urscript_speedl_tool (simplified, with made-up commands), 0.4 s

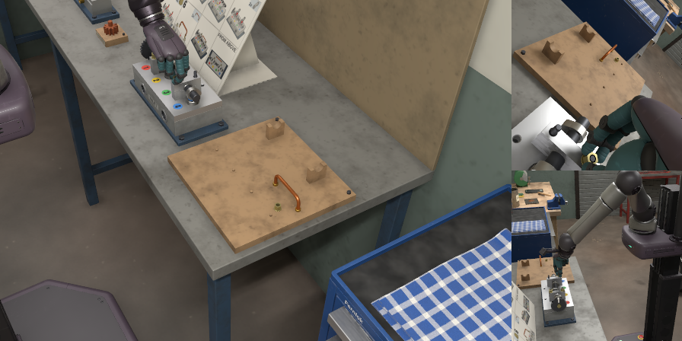R -164 850 1220, 0 100 0, 66 0 -75, 4, tips 14 35 125, 24 54 125, 5 54 125, -10 43 56, -22 42 51. Base. Camera 971, 2 69 73, 100 -3 0

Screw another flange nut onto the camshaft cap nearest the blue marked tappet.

speedl(in_tool([0.001, 0.001, 0.002, 0.01, 0.00, 1.99]), a=5)
rq_move(255)
set_thumb([-0.003, -0.012, 0.005])
set_index([0.002, 0.004, 0.002])
set_middle([-0.001, 0.007, 0.002])
set_ring([0.000, 0.000, 0.000])
set_little([0.000, 0.000, 0.000])
set_base([0.000, 0.000, 0.000])
